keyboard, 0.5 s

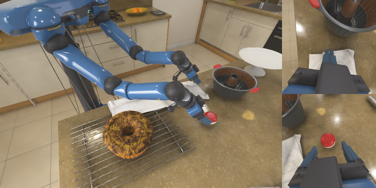R 267 527 407, 69 72 6, 8 0 -100, 82. L 326 559 681, 64 77 4, 6 0 -100, 3. Camera 614, -3 69 72, 100 4 0

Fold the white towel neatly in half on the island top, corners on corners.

L> a10 f3 w41 q6 z2
